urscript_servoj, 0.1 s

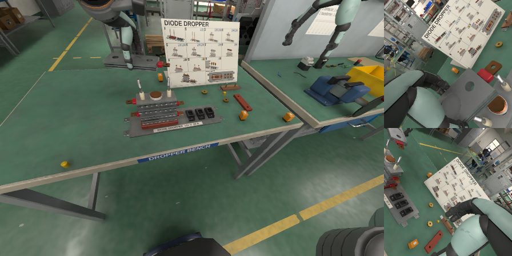R joints 102 105 -39 102 144 -114 56, 468 -371 321, 0 0 -100, 98 21 0, 72, tips 13 -3 104, 20 82 105, 5 82 105. L joints 135 45 -88 79 117 -83 74, 623 2 240, -1 0 -100, -96 27 1, 52, tips 13 -7 105, 20 -71 105, 5 -71 105. Torso joints 120. Base. Camera 235 -29 396, 60 -25 -76, -29 -95 9
servoj([1.7819, 1.8357, -0.6726, 1.7772, 2.5094, -1.9830, 0.9859]) # right
rq_move(26) # right
set_thumb([0.013, -0.003, 0.104]) # right
set_index([0.020, 0.082, 0.105]) # right
set_middle([0.005, 0.082, 0.105]) # right
servoj([2.3611, 0.7880, -1.5296, 1.3775, 2.0453, -1.4506, 1.2922]) # left
rq_move(91) # left
set_thumb([0.013, -0.007, 0.105]) # left
set_index([0.020, -0.071, 0.105]) # left
set_middle([0.005, -0.071, 0.105]) # left
set_torso([0.120])
set_base([0.000, 0.000, 0.0000])

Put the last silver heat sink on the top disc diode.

servoj([1.7819, 1.8353, -0.6726, 1.7780, 2.5092, -1.9821, 0.9867]) # right
servoj([2.4213, 0.7053, -1.5901, 1.3457, 2.0481, -1.4988, 1.4950]) # left
rq_move(137) # left
set_thumb([0.015, -0.038, 0.098]) # left
set_index([0.019, -0.056, 0.103]) # left
set_middle([0.005, -0.055, 0.101]) # left
